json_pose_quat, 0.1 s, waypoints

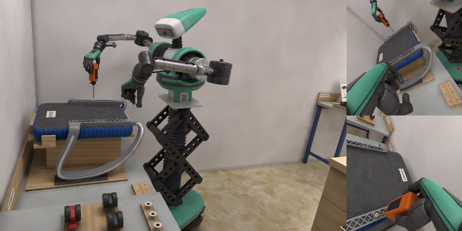R 469 -252 460, 1 -3 -100, 71 71 -1, 36, tips 14 17 124, 20 67 126, 3 68 125, -13 61 121, -27 63 110. L 366 446 436, 1 0 -100, -16 99 -1, 13, tips 17 -27 106, 17 -66 107, 6 -43 74, -10 -41 65, -21 -39 59. Base. Camera 622 1466 739, -37 -88 -30, -93 36 10
{"right": {"position": [0.469, -0.252, 0.460], "rotation": [0.007, 0.382, 0.924, -0.011], "gripper": 0.036, "thumb": [0.014, 0.017, 0.124], "index": [0.020, 0.067, 0.126], "middle": [0.003, 0.068, 0.125], "ring": [-0.013, 0.061, 0.121], "little": [-0.027, 0.063, 0.110]}, "left": {"position": [0.366, 0.446, 0.436], "rotation": [0.003, -0.080, 0.997, -0.002], "gripper": 0.013, "thumb": [0.017, -0.027, 0.106], "index": [0.017, -0.066, 0.107], "middle": [0.006, -0.043, 0.074], "ring": [-0.010, -0.041, 0.065], "little": [-0.021, -0.039, 0.059]}, "base": [0.000, 0.000, 0.000]}

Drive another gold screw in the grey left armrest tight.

{"right": {"position": [0.467, -0.252, 0.458], "gripper": 0.021, "thumb": [0.013, 0.051, 0.114], "index": [0.020, 0.047, 0.119], "middle": [0.004, 0.058, 0.122], "ring": [-0.012, 0.056, 0.119], "little": [-0.027, 0.064, 0.110]}, "left": {"position": [0.365, 0.446, 0.436], "rotation": [0.003, -0.080, 0.997, 0.000]}}
